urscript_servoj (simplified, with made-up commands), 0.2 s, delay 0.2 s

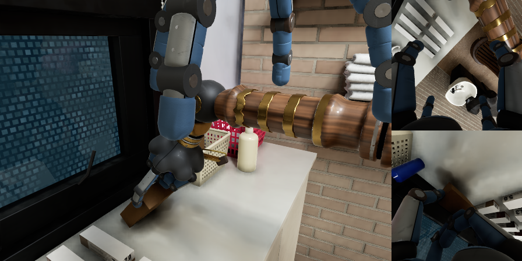R joints -59 86 90 67 97 58 83, 909 103 1205, 51 -2 -86, 4 100 0, 100, tips 0 -53 183, -26 0 110, 1 67 184, 15 0 140. L joints 58 114 -70 101 -62 104 -40, 614 288 1519, 0 0 -100, 0 -100 0, 195, tips 0 110 179, 110 0 179, 0 -110 179, -110 0 179. Torso joints 515. Camera 522 516 1561, 52 -78 -34, -83 -55 0
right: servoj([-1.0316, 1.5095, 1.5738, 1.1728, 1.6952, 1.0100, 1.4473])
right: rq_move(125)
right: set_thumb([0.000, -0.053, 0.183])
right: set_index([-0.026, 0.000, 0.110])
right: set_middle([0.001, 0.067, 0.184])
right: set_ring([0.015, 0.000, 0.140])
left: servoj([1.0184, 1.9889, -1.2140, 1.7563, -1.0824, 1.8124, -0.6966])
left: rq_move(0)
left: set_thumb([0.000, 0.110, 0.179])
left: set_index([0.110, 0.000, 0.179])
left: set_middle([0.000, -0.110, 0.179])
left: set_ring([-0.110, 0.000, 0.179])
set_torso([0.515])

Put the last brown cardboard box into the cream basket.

right: servoj([-1.0785, 1.5960, 1.5177, 1.3669, 1.6904, 1.1320, 1.2924])
right: rq_move(144)
right: set_thumb([0.000, -0.046, 0.182])
right: set_index([-0.026, 0.000, 0.114])
right: set_middle([0.001, 0.056, 0.183])
right: set_ring([0.018, 0.000, 0.134])
left: servoj([1.0182, 1.9857, -1.2170, 1.7598, -1.0863, 1.8087, -0.6957])
set_torso([0.517])
